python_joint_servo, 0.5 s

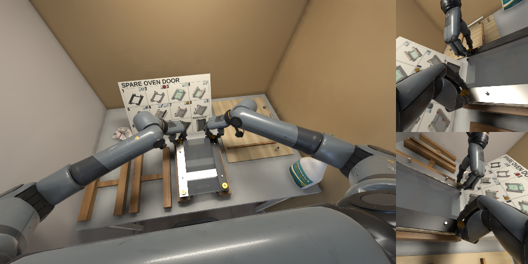R joints 26 57 -48 110 70 -49 -22, 508 -141 49, -1 -1 -100, 40 92 -1, 13, tips 16 32 123, 25 61 125, 6 61 124, -13 41 58. L joints 31 42 -57 108 46 -51 4, 509 26 50, 1 0 -100, -52 86 0, 13, tips 16 -32 123, 25 -62 125, 6 -60 124, -13 -41 58. Torso joints 744. Base. Camera 121 -10 658, 57 -8 -82, -14 -99 0
right.servo_j([0.449, 0.987, -0.831, 1.921, 1.218, -0.860, -0.390])
right.gripper.move(0.013)
right.move_thumb(0.016, 0.032, 0.123)
right.move_index(0.025, 0.061, 0.125)
right.move_middle(0.006, 0.061, 0.124)
right.move_ring(-0.013, 0.041, 0.058)
left.servo_j([0.539, 0.736, -0.992, 1.893, 0.795, -0.889, 0.070])
left.gripper.move(0.013)
left.move_thumb(0.016, -0.032, 0.123)
left.move_index(0.025, -0.062, 0.125)
left.move_middle(0.006, -0.060, 0.124)
left.move_ring(-0.013, -0.041, 0.058)
torso.move(0.744)
base.move(0.000, 0.000, 0.000)

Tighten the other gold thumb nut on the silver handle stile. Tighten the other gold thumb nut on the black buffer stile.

right.servo_j([0.135, 0.654, -0.727, 2.008, 0.103, -1.165, 0.836])
right.gripper.move(0.000)
right.move_thumb(0.019, 0.049, 0.118)
right.move_index(0.024, 0.050, 0.121)
right.move_middle(0.006, 0.052, 0.121)
right.move_ring(-0.013, 0.042, 0.057)
left.servo_j([0.884, 0.620, -1.053, 1.473, 1.686, -1.240, -1.265])
left.gripper.move(0.000)
left.move_thumb(0.018, -0.048, 0.118)
left.move_index(0.024, -0.050, 0.121)
left.move_middle(0.006, -0.053, 0.121)
left.move_ring(-0.013, -0.042, 0.057)
